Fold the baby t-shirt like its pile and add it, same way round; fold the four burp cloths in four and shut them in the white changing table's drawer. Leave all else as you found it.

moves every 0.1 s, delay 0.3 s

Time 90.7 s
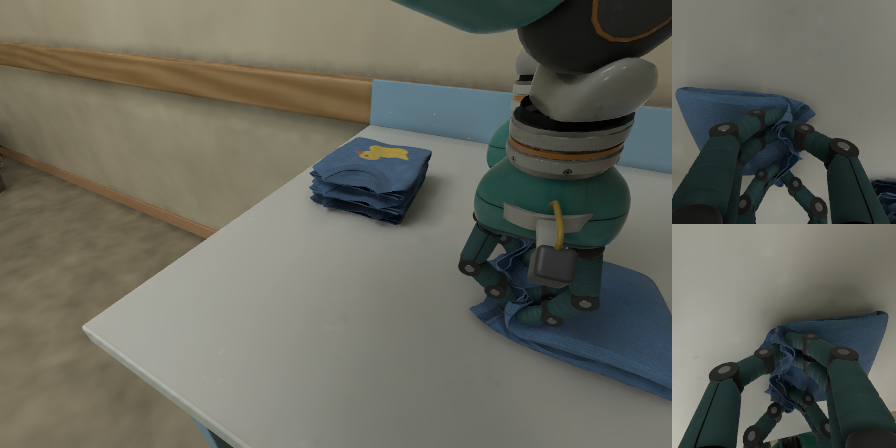C535 R551554318507598484587486452000t500495641i512508644m488509644e587481266 L542554299518598504413514548000t500506642i512491644m488492645e462473301 E514535

R503484499t500504498i500494498m500494498 L503485499
R502486499t500505498 L503486499
R502492499m500493498 L501491499
hold
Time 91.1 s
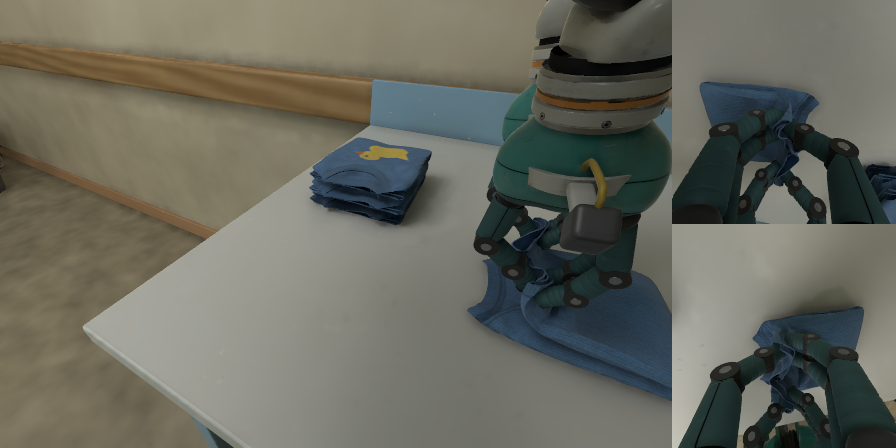C535 R553547318507599485587486452000t500494642i512509645m488509645e590477265 L544547298518598504413514548000t500506642i512491644m488492645e462469301 E514535

Rt500506498i500494498
Rm500493497
Ri500493498 L501501500
R500505499t500507497 L501505499
R501511499 L501511499
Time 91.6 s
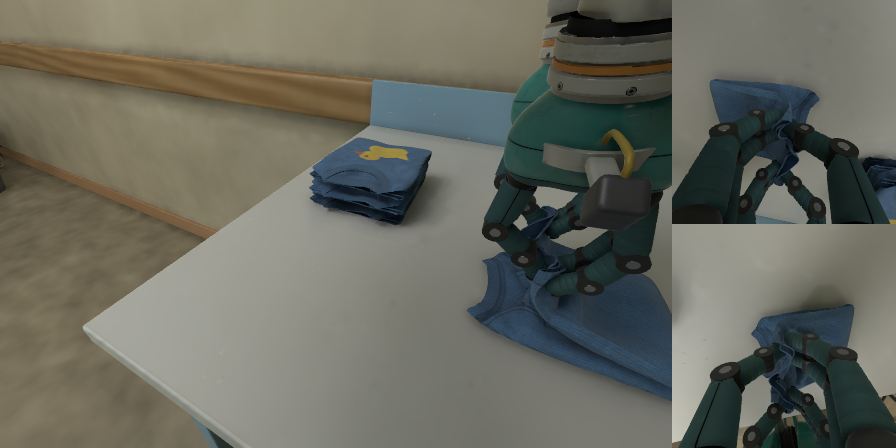C535 R554544317507598484587486452000t500494643i512508645m488509646e591475265 L544544298518598504413514548000t500506642i512491644m488492645e462467301 E514535

R501514498500500501500m500492497 L500513499
R501512499501500501500i500493497 L500513499500500501500
R502512499 L501512499501500501500
R502513498 L501512498
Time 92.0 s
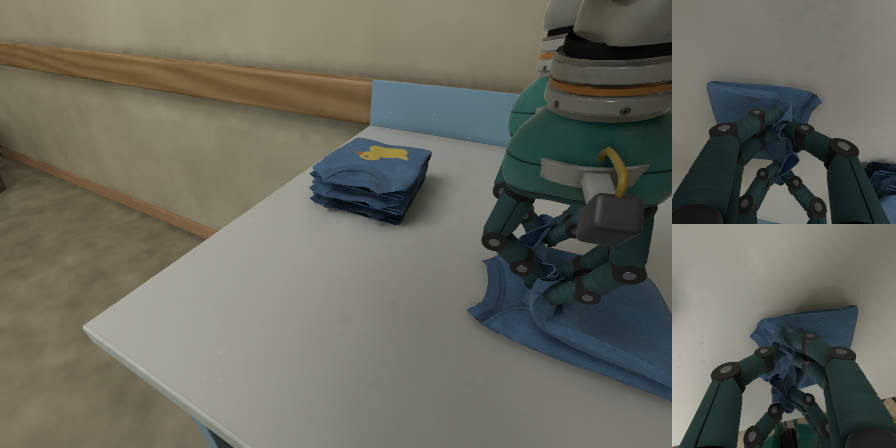C535 R554547317507598484587486452000t500494643i512508646m488509646e591476265 L545547298518598504413514548000t500506642i512491644m488492645e463469301 E514535

R501513498500500501500 L501512499
R501512499 L501512500500500501500t500483491m500515493
R500507500t500503499i500496498m500495498 L499508500t500489495i500510496m500510496
R498503501t500496501i500502500m500501500 L498503500t500502501i500499500m500500499
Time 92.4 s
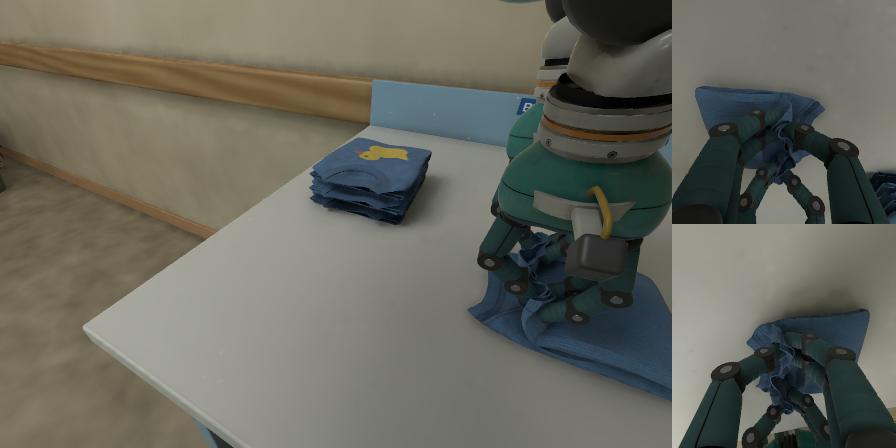C535 R554552316506599485587487452000t500494643i512508646m488509646e591479264 L545552297517598505413513548000t500506642i512492644m488492645e464472300 E514535

R497500502t500489502i500508500m500507500 L497500502t500510503i500493502m500493502
R497500502t500491502i500506501m500506501 L497500502t500512503i500492502m500492502
R497500501t500489502i500509501m500509501 L497500501t500514503i500490502m500489502
R496500501t500495501i500505501m500505501 L497500501t500506501i500495501m500495501
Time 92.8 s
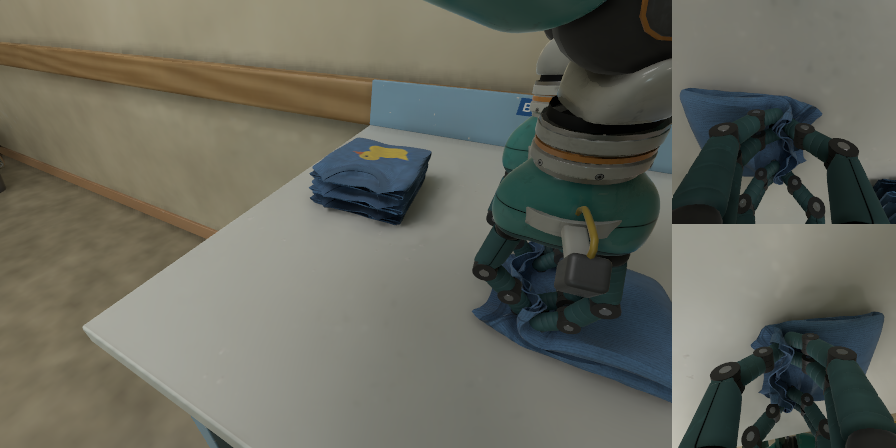C535 R554555317506599485587488452001t500492644i512509646m488509646e591481264 L544555298516599505413512548000t500508643i512490645m488491645e465474300 E514535

R497500502t500494500i500506500m500506500 L497500502t500505500i500495500m500495500
R497500502t500497500 L497500502i500496500m500497500
R497500502t500495500i500505500m500505500 L497500502t500504500i500495500m500495500e498496501
R497501501m500504500 L497501502m500497500
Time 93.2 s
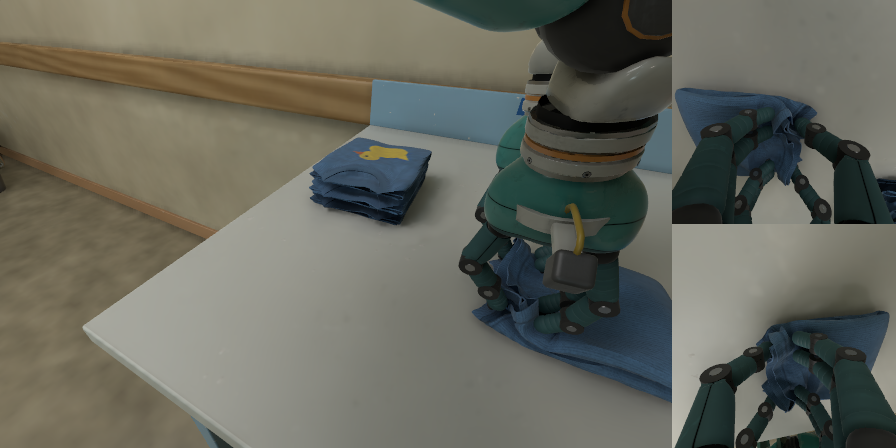C535 R552555317506599485587488452020t500481646i512518647m488518647e590481264 L543555298516599505413512548022t500521646i512482647m488481647e463473300 E514535

R498503501 L498502501i500498500
R499505500 L499505500
R500505500 L500506500
R501505500 L501506500
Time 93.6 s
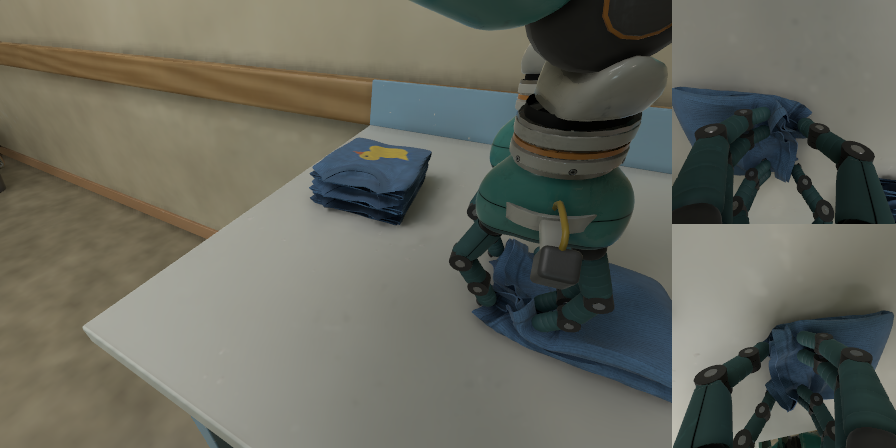C535 R551555318506599485587488452030t500476646i512522647m488523647e588481265 L542555299516599505413512548030t500524646i512477647m488477647e463472301 E514535

R500504500
hold
Ri500501500 Lm500499500
hold
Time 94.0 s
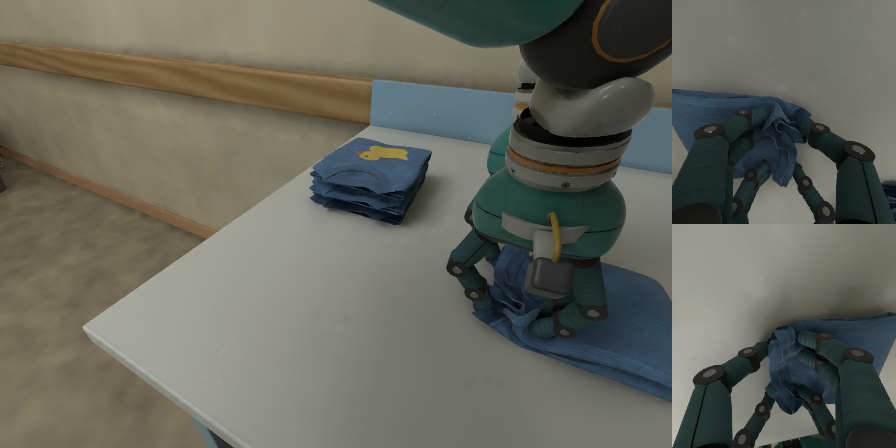C535 R551557318506599485587488452031t500475646i512523647m488524647e588482265 L542557299516599505413512548031t500525646i512477647m488477647e463474300 E514535

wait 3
L500501500i500499500m500499500
Rm500499499
Rt500500499
Lm500498500
Ri500500501
Lt500498499m500501500
R502501499500500500500t500509498i500493499m500494499 L501501499500500499500t500492498i500505499m500506499
R502501499500500499500t500519493i500485495m500486496 Lt500484495i500511497m500512497
R502502499499500499500t500528487i500478491m500478492 L501501499499500499500t500476490i500519494m500519494
R502501499499500499500t500524488i500479492m500480492 L502501500499500499500t500475487i500521492m500521492
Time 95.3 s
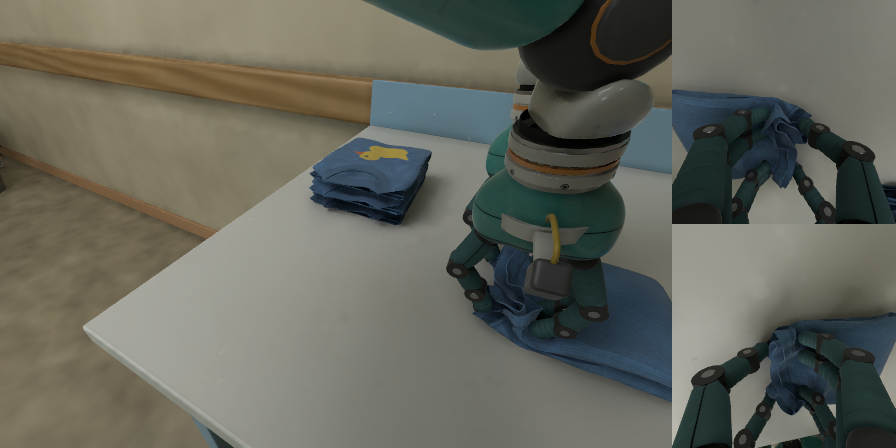C535 R551557318506599485587488452031t500475645i512524647m488523646e587482265 L542557299516599505413512548031t500524645i512477646m488476646e463474300 E514535

R502500499499500498500t500513495i500486496m500487496 L502501500499500498500t500484493i500515495m500515495
R502500499499500498500t500510496i500489497m500490497 L502500499499500498500t500490496i500511497m500510497
R502501499499500498500t500510497m500490497 L502500499499500498500t500491497i500509497m500509497
R502501499499500498500t500512495i500488496m500488496 L502501499499500497500t500489495i500511496m500511496
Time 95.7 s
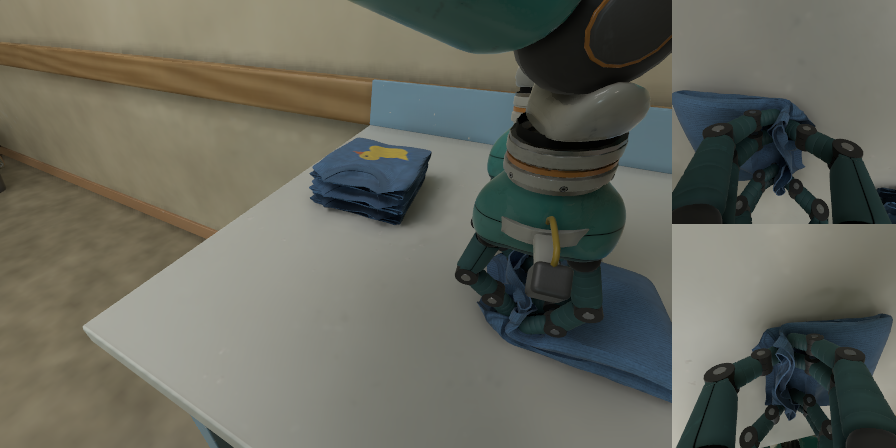C535 R552557318508598484587486452000t500494638i512510642m488509642e587482265 L542557299518598503413514548000t500506639i512489643m488490643e462475301 E514535

R502501499498500497500 L502501499498500497500t500489495i500511496
R502501499498500496500t500516491i500484493m500484493 L502501499498500496500t500484492i500515494m500515494
R502501499497500494500t500519490i500482492m500482492 L503501499497500494500t500481489i500518492m500518492
R503502499496500493500t500519489i500481491m500482491 L502502499496500494500t500480489i500519492
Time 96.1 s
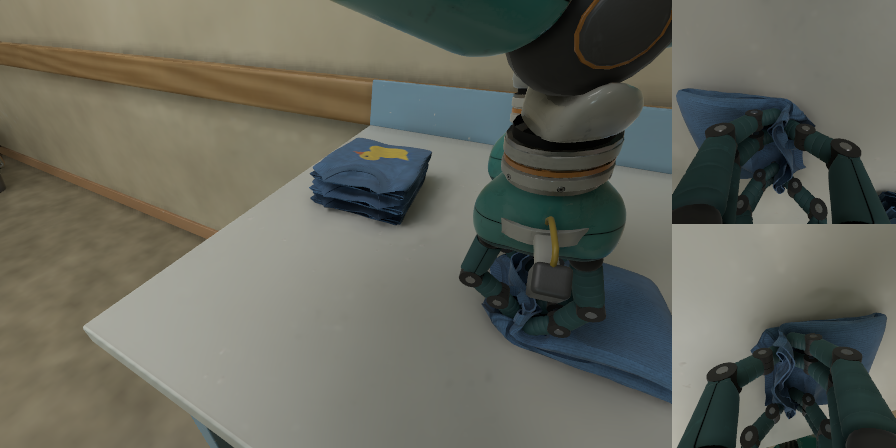C535 R553557317511598483586482453000t500494640i512510644m488509644e586482266 L543557298522598502414518547000t500506641i512489644m488490644e461475301 E514535

Rt500519489 L501502499497500496500m500519491
Rt500519489m500481491 Li500519491
Lt500480488i500520491
R501501500
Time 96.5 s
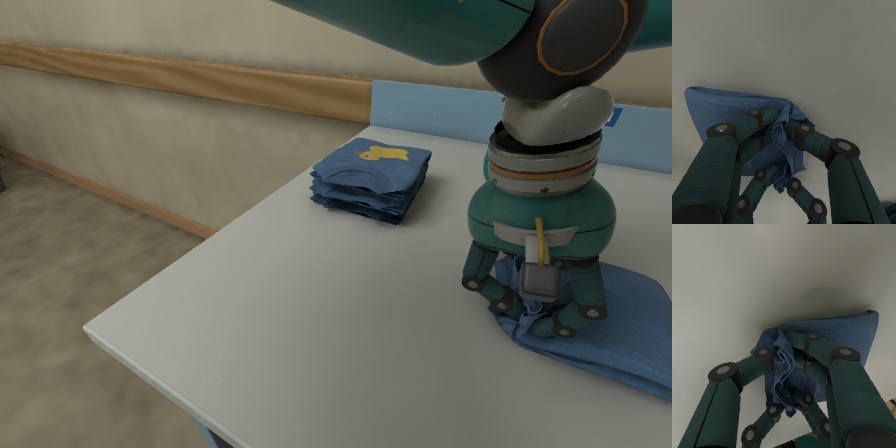C535 R554557316518596478584473454000t500495641i512510644m488509645e582482268 L544558298529596498415527546000t500506641i512490644m488490645e457478301 E514535

hold
Lm500520490
hold
hold
R501498500t500520488 L501498500
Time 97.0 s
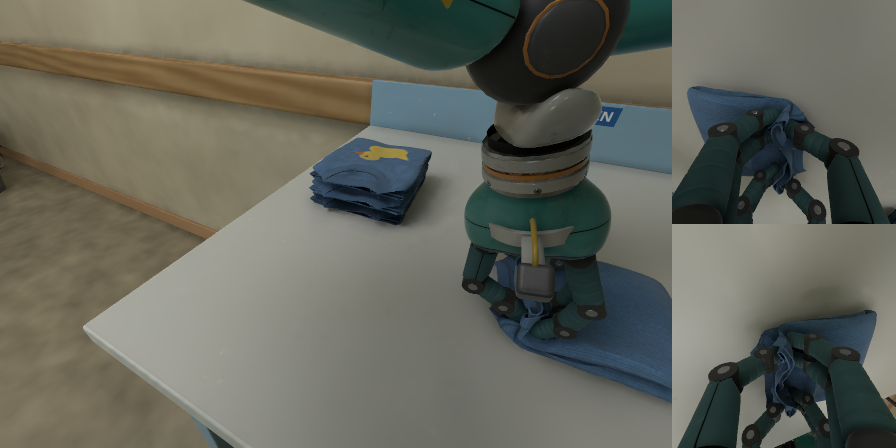C535 R554557316519596478584472454000t500494641i512510644m488509645e581482268 L544558297530595497416528546000t500506641i512490645m488491645e456478302 E514535

R502493499 L501493500
R502490499 L502489499i500520490
R502488499 L502488499
R501488499i500481491 L502489499
R501489500 L501489500
R501489500 L501489499
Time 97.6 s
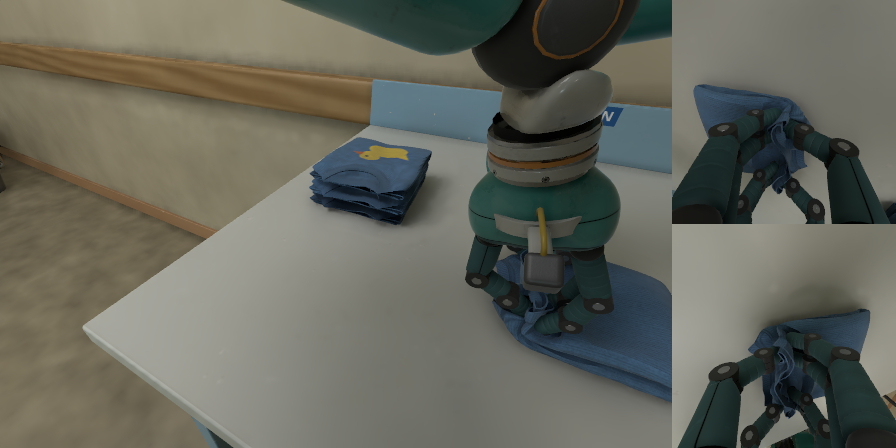C535 R555555316519596478584472454000t500495641i512510644m488509645e583480268 L545555297530595497416528546000t500506641i512490645m488491645e456477302 E514535

R501489499m500481490 L502489499
R501492499 L501492499
hold
hold
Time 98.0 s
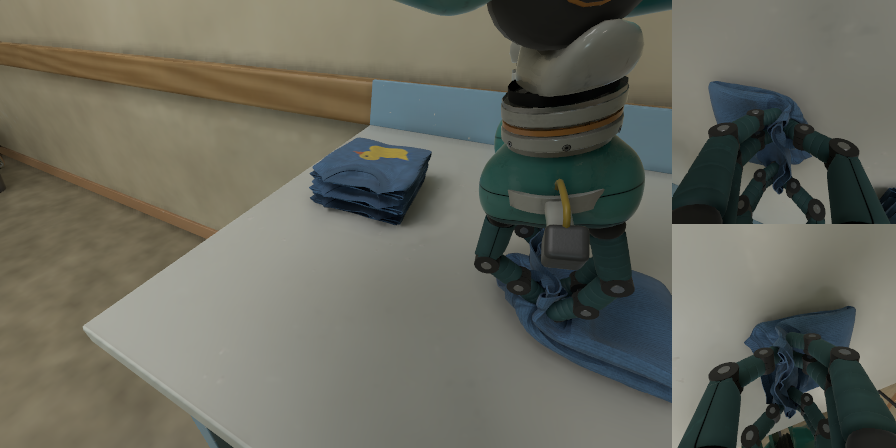C535 R555549316519596478584472454000t500495641i512509645m488509645e584478268 L545550297530595497416528546000t500506641i512490645m488491645e456474302 E514535

R501504499501500502500 L501505500501500501500
R502507498502500504500 L501510500502500502500
R503509497502500505500 L502512499501500502500
R502509497502500505500 L502511499501500502500
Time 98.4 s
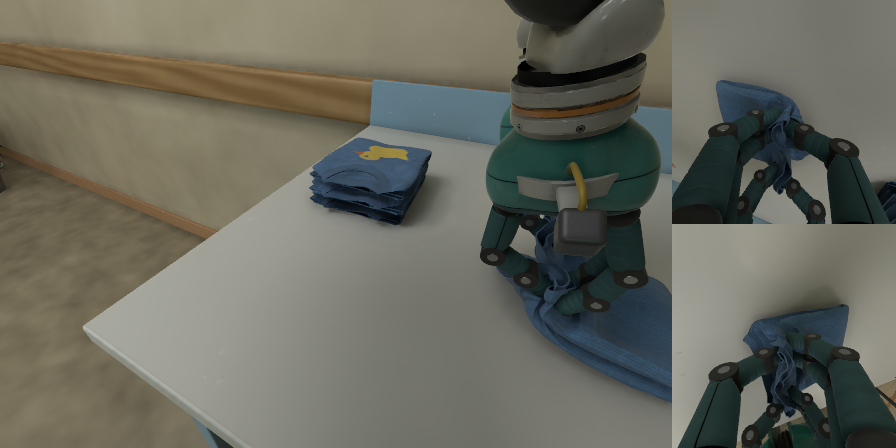C535 R555547316519596478584472454000t500495641i512509645m488509645e585476268 L546548296530595497416528546000t500506641i512490645m488491645e456473302 E514535

R502509498503500505500 L501509500502500503500
R502508498503500505500 L500508500502500503500
R503509497502500504500 L500506499501500502500
R502508498502500504500t500520489i500481491 L501504499501500502500
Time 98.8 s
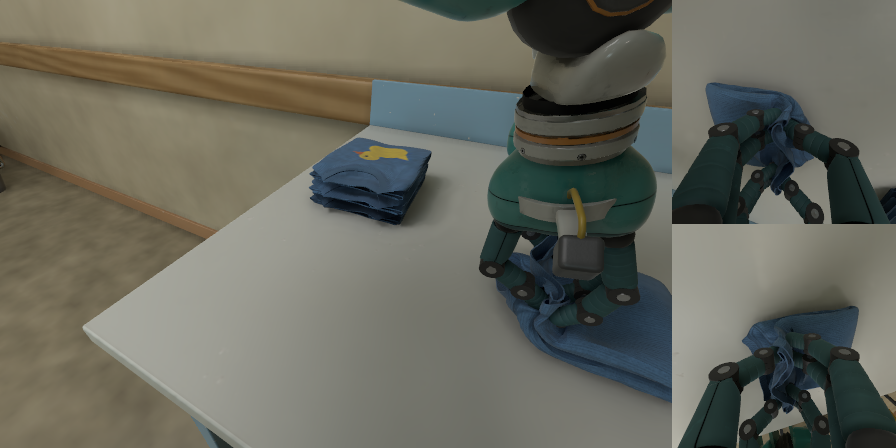C535 R556551315513597481586479453000t500495641i512509645m488509645e590478265 L546552296527596499415525546000t500506641i512490645m488491645e459475301 E514535

R500505500502500503500t500513493i500486494m500487494
R498502501t500499500i500498499m500499499
R497501501t500489504i500506502m500507502
R497501502t500487504i500508502m500509502
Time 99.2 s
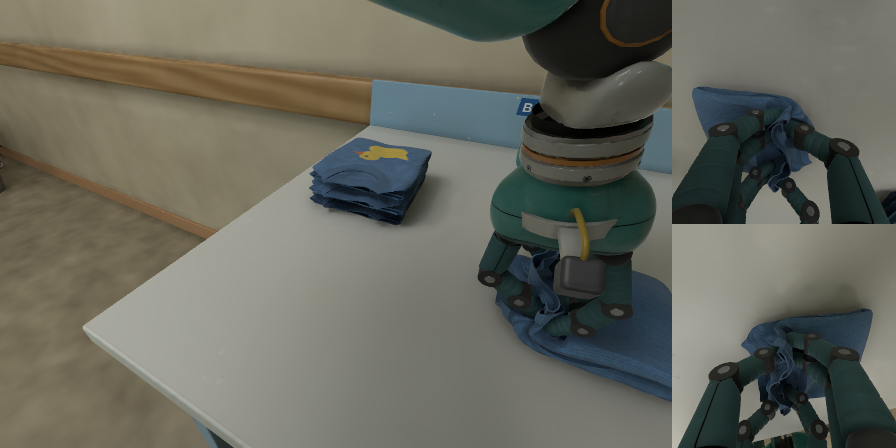C535 R557554314507599485587487452000t500495641i512509645m488509645e594480262 L546555296524597501414520547000t500506641i512490645m488491645e462475300 E514535

R497500502t500485504i500511502m500511502
R497500502t500493501i500509501m500506500
R497500501t500496500m500505500
R497500501t500498500m500504500
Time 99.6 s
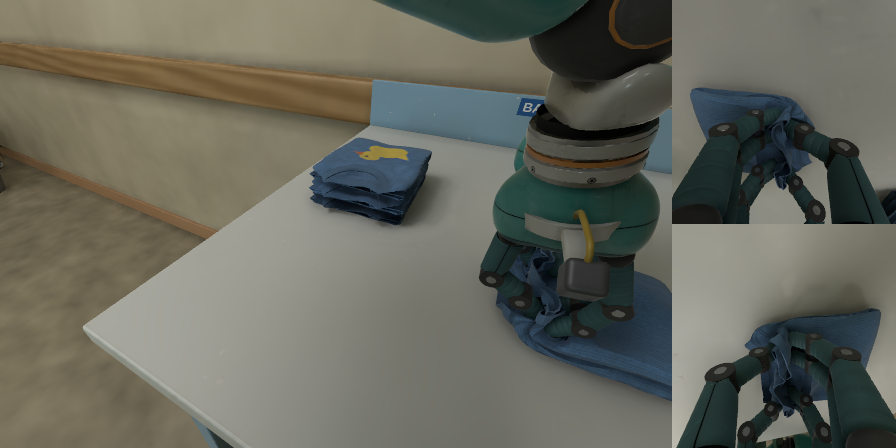C535 R556555315506599486587488452010t500486644i512513646m488513646e594481262 L546555296523597501414520547000t500506641i512490645m488491645e462475300 E514535

R497500502t500497500i500502500m500504500
R497501502
R498502501t500498500
R499504500
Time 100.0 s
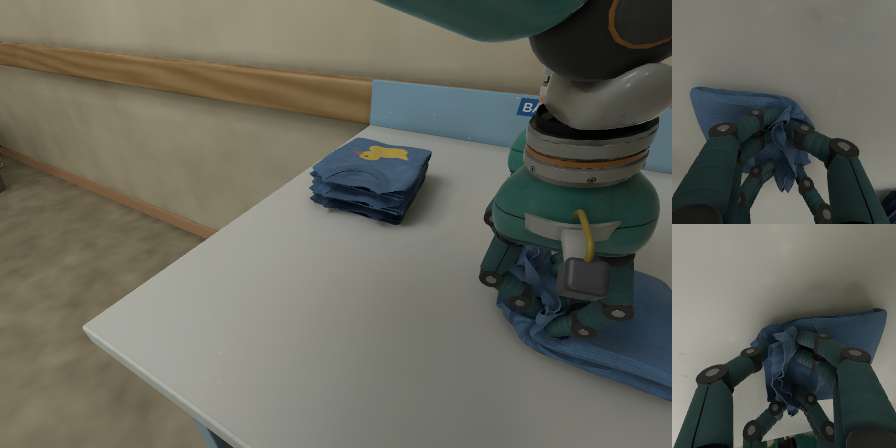C535 R555555315506599486587488452026t500478646i512522647m488521647e592481263 L546555296523597501414520547000t500506641i512490645m488491645e462475300 E514535

R500506500
R500506500
hold
Ri500500499
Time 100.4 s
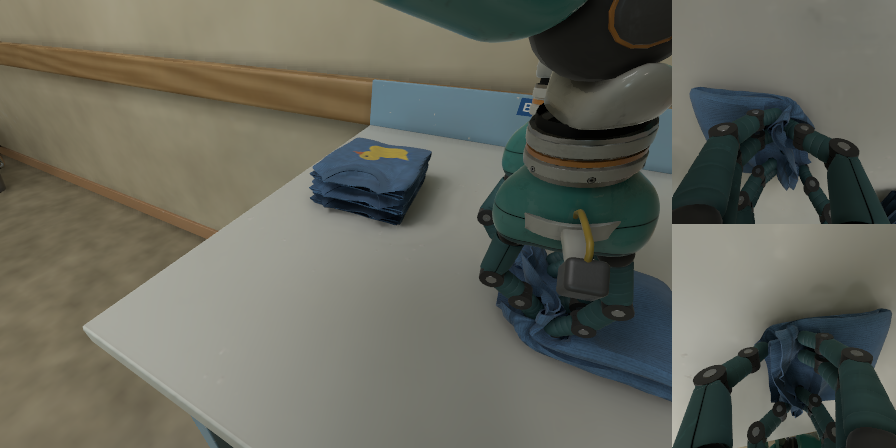C535 R554555316506599486587488452031t500476646i512523647m488523646e591481263 L546555296523597501414520547000t500506641i512490645m488491645e462475300 E514535

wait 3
Rt500501500i500501501
R501501500499500498500t500503499i500499500m500498500
R502501499497500496500t500511497i500493499m500492498
R502501499497500496500t500521492i500484496m500484495
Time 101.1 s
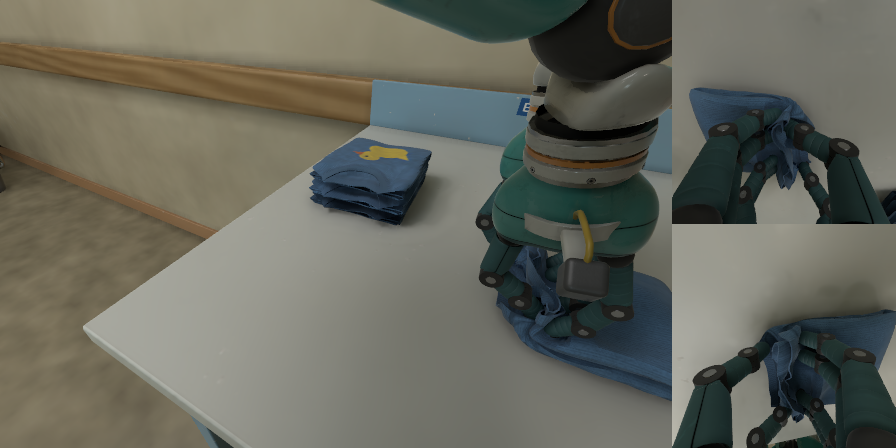C535 R554557316506599486587488452031t500475646i512524646m488523646e591482264 L546555296523597501414520547000t500506641i512490645m488491645e462475300 E514535

R502501499499500497500t500529486i500478492m500477491
R501501499499500498500i500480492m500481492
R501500499499500498500t500513495i500488496m500487496
R502500499498500497500t500509497i500491498m500489497
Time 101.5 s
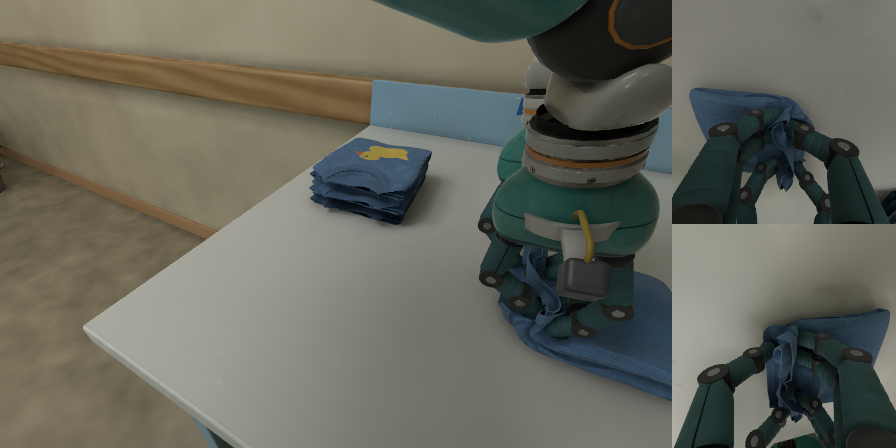C535 R554557315510598483586483453014t500486642i512518645m488516645e589482265 L546555296523597501414520547000t500506641i512490645m488491645e462475300 E514535

R502501499498500496500t500512495i500489496m500486495
R502501499498500496500i500488495
R502500499498500496500t500515492i500486494m500483493
R502501499498500495500t500518490i500484493m500481492
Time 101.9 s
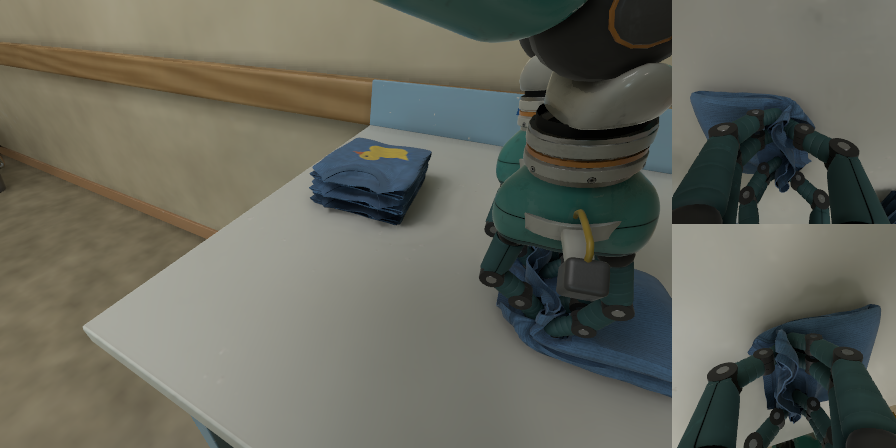C535 R555557315514597481586479453000t500495640i512510643m488511644e587482266 L546555296523597501414520547000t500506641i512490645m488491645e462475300 E514535

R503502499498500495500i500483492m500481491
R503501499498500497500t500519489m500481491
Rm500480491
R500501500
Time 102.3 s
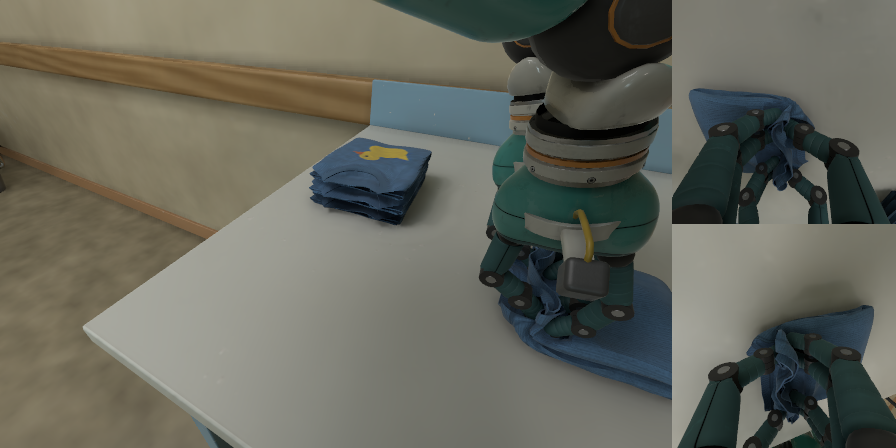C535 R556557314520595478584472454000t500495640i512509644m488510645e584481267 L546555296523597501414520547000t500506641i512490645m488491645e462475300 E514535

Ri500482492
Rm500480490
hold
Rt500520488
R500500500i500482491
R500496500501500501500 L500496500
R501490500502500503500 L501492499
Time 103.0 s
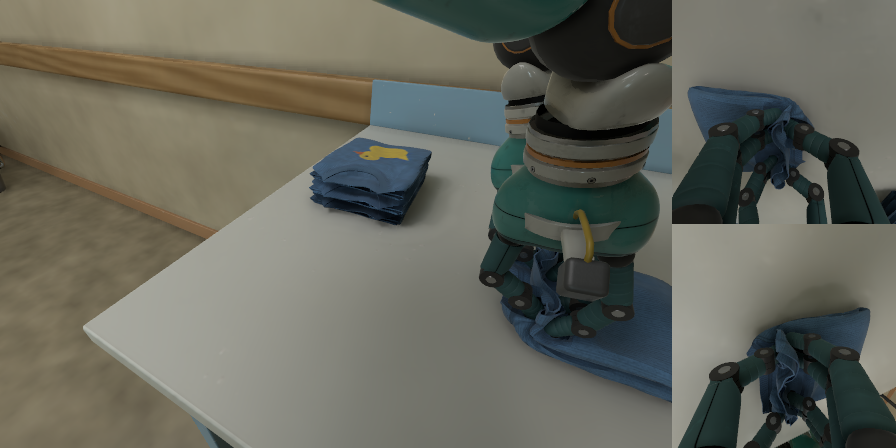C535 R557557314523594476583469454000t500495641i512509644m488510645e583482268 L546555296523597501414520547000t500506641i512490645m488491645e462475300 E514535

R501487499502500504500 L502490499
R501487499502500504500 L502490499
R500488500501500503500 L501491499
R500488500501500503500 L501491499
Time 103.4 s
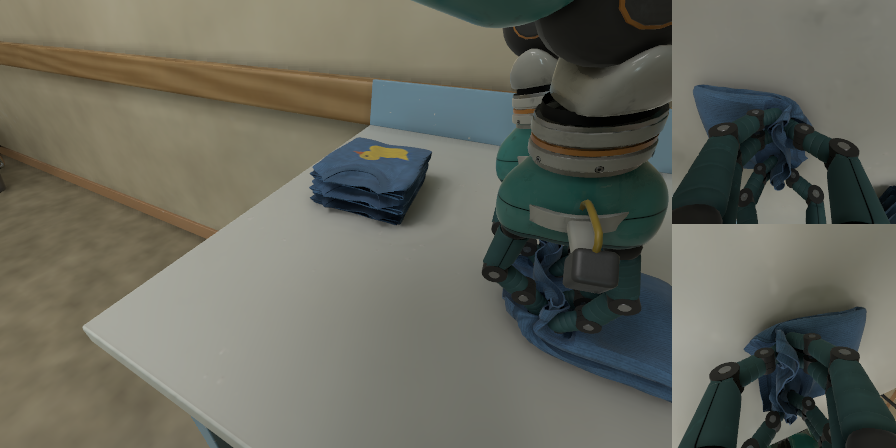C535 R557554314520595478584472454000t500495641i512509644m488510645e585480267 L547553296523597501414520547000t500506641i512490645m488491645e462474301 E514535

R501488499502500504500 L501491499
R501488499502500504500 L502491499
R501493500 L501494500
hold
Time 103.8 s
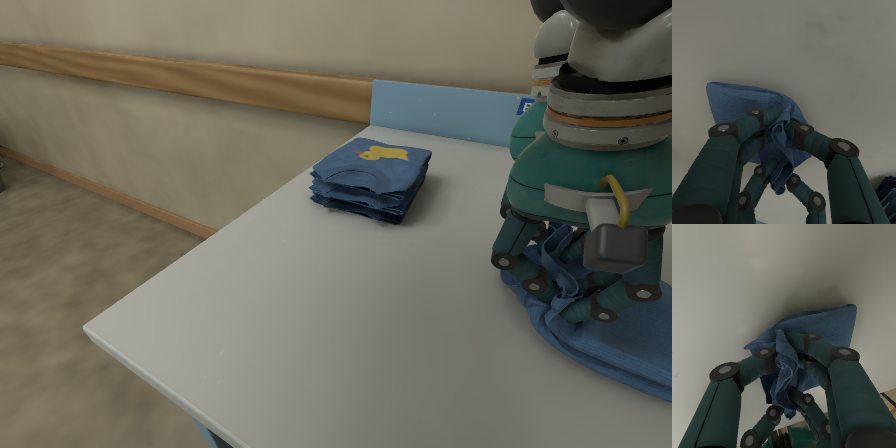C535 R557549314515597480585477453000t500495641i512509644m488510645e589477265 L547549296523597501414520547000t500506641i512490645m488491645e462472301 E514535

R500500500
hold
hold
hold
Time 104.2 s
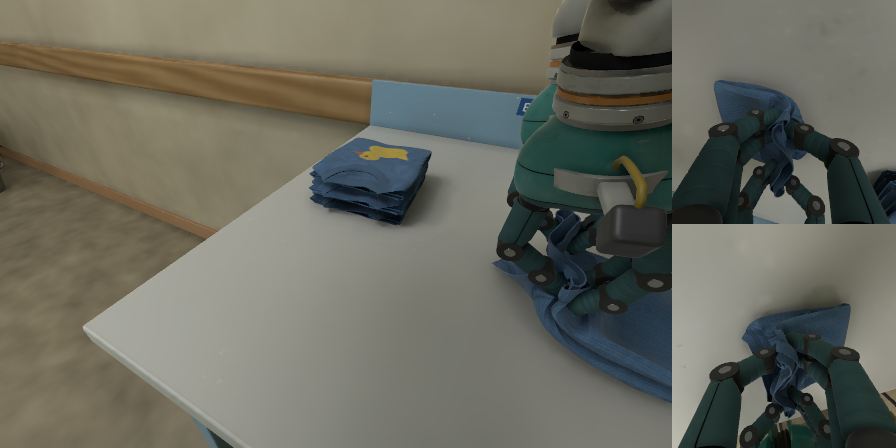C535 R557546314513598482586480453000t500495641i512509644m488510645e592476264 L548546296523597501414520547000t500506641i512490645m488491645e462470301 E514535

R500500500 L501499500
R501495499501500501500 L502494499500500501500
R503488498501500502500 L503489498501500502500
R504485498501500502500 L504486497502500503500
R504486498501500503500 L504486497501500503500
R504486498501500503500 L504486498501500503500
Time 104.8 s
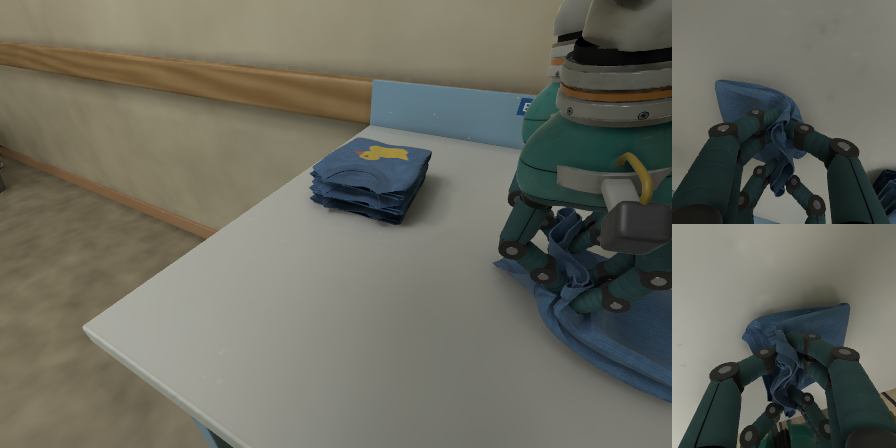C535 R557545314512598482586481453000t500495641i512509644m488510645e593475264 L548545295523597501414520547000t500506641i512490645m488491645e463470301 E514535

R503486498501500502500 L504486499501500502500
R504486498501500502500 L504485498501500502500e507486497
R504486498501500503500 L504485497502500502500
R504485498501500503500 L504486497502500503500
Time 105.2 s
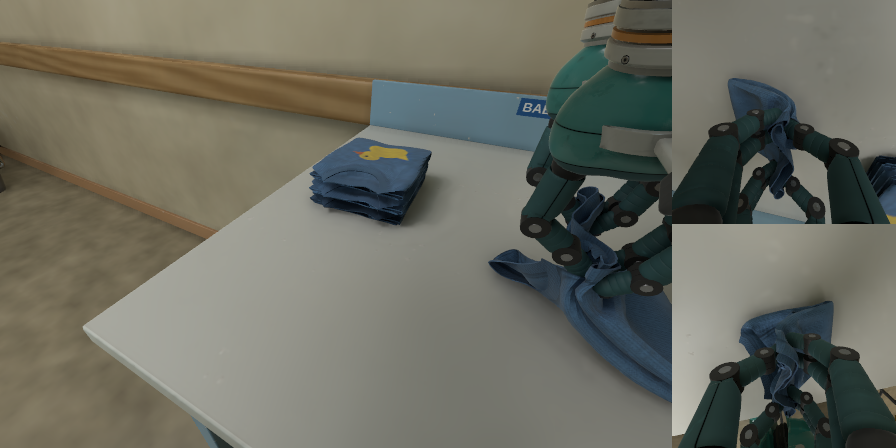C535 R559539313508598484587485453000t500495641i512509644m488510645e597472262 L550539295519598503413515547000t500506641i512490645m488491645e466465300 E514535

R503487498501500502500 L503488498t500479488
R502492499 L502492500500500501500
L500497500
hold
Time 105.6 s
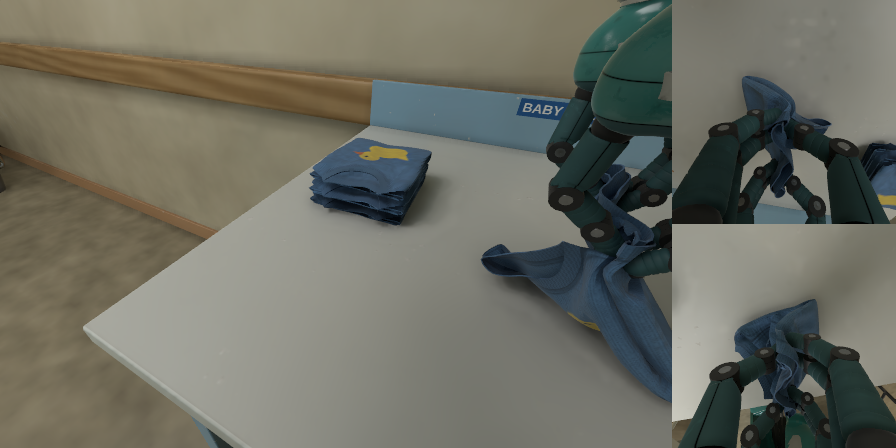C535 R560533312505599486587489453000t500495641i512509644m488510645e601469259 L551533293515599505413511548000t500506641i512490645m488491645e470460298 E514535

Lt500479487i500520490
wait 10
R503498498501500501500 L503497498501500501500
R506495496501500502500 L506495497502500502500
R508491496501500503500 L508491496502500503500
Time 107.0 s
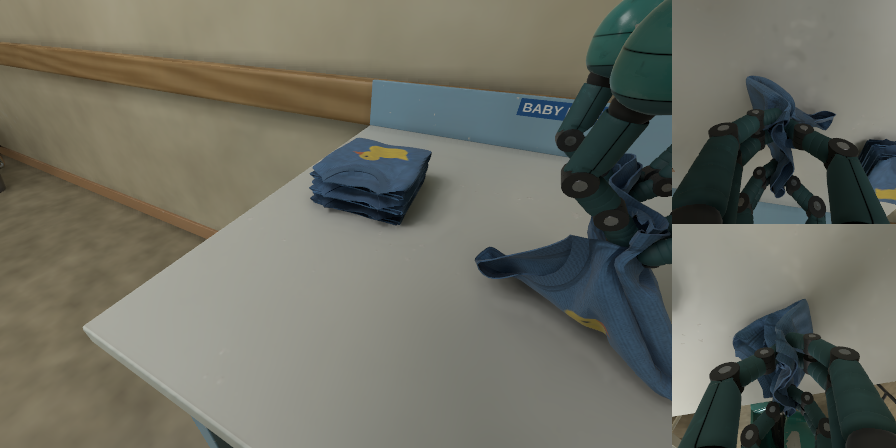C535 R561531312504599486587490452000t500495641i512509644m488510645e602468259 L552531293515599505413510548000t500505642i512490645m488491645e471459298 E514535

R507488496501500503500 L508487496
R506483497501500502500 L507483496501500502500
R505480497501500502500 L505481497501500503500
R504479498501500502500 L504479498501500502500
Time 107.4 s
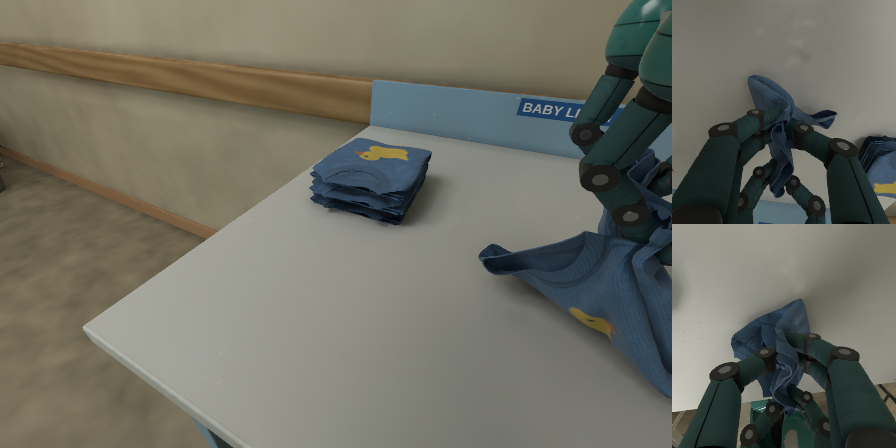C535 R563529311502599487588493452000t500495641i512509644m488510645e605467256 L554529292512599507412507548000t500505642i512490645m488491645e474457296 E514535

R503479499501501502500 L502478499501500502500
R500478500501502503500 L499478500502501503500
R497477500501502503500 L496478501502503502500
R496478501501504501500 L493479503501505501500
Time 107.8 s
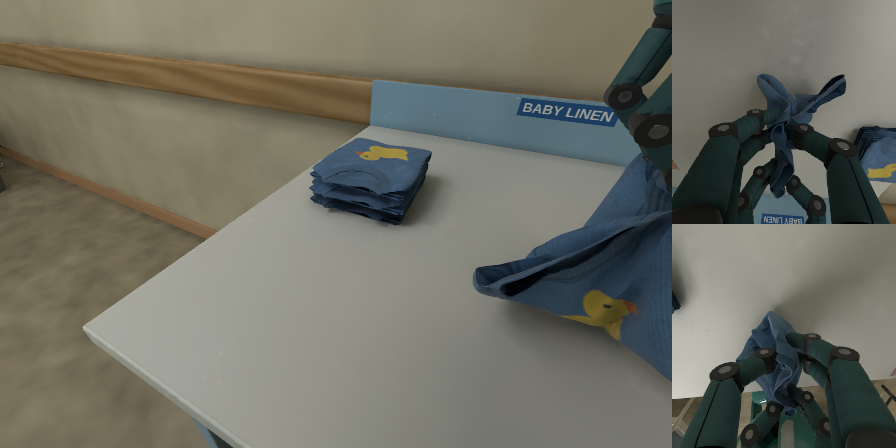C535 R565521309499599489588496452000t500495641i512509644m488510645e608463253 L556521291509599509412504548000t500505642i512490645m488491645e478452294 E514535

R495480502500507500500 L490479505500507501500
R493483504500509500500 L488482507500509501500
R491485504500510500500 L486485508500510500500
R490489504500512500500 L483489509500512500500
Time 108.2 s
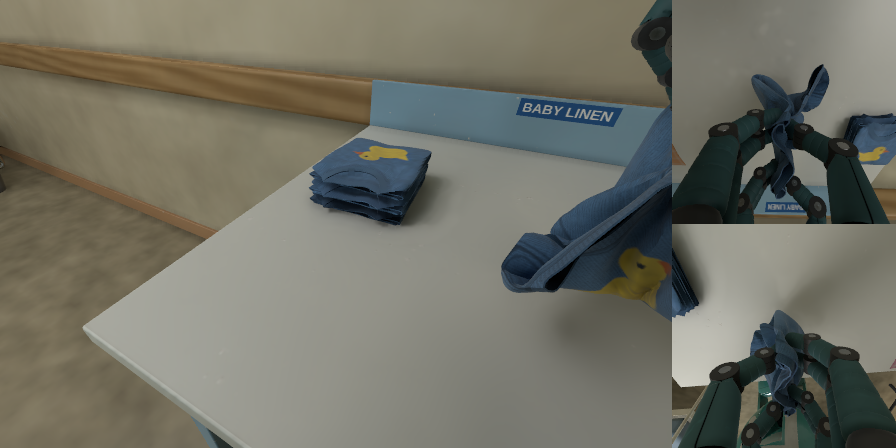C535 R565511309495599491586500449000t500495641i512509644m488510645e609459252 L555511292507599511414500551000t500505642i512490645m488491645e477447293 E514535

R489492504501514500500 L481493510500513500500
R488497504501515499500 L480497511499514500500
R487499504500515499500 L479499512499516500500
R486500504500517500500 L478500514500517500500
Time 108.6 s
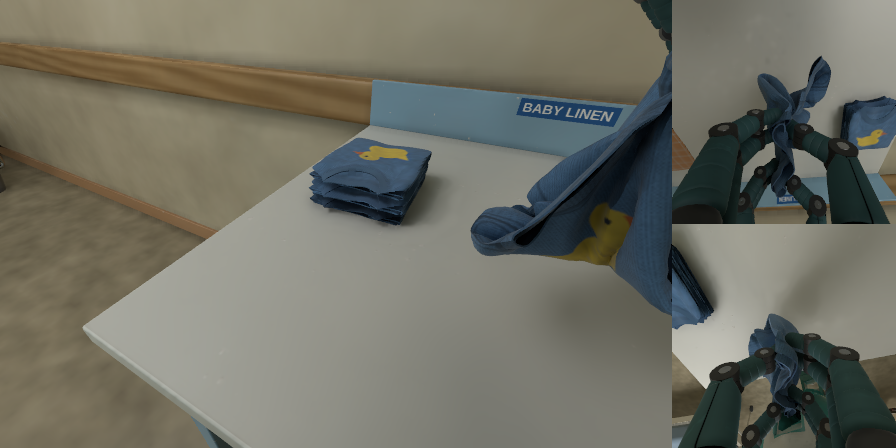C535 R561504311493599492577500436000t500495641i512509644m488510645e607456254 L548504295508599510423500564000t500505642i512490645m488491645e470443296 E514535

R485500504500518500500 L477500515500517500500
R485500504500518500500 L477499515500518501500
R485500503501518500500 L478500514500519501500
R487500501501518500500 L482500513500518500500m500520490
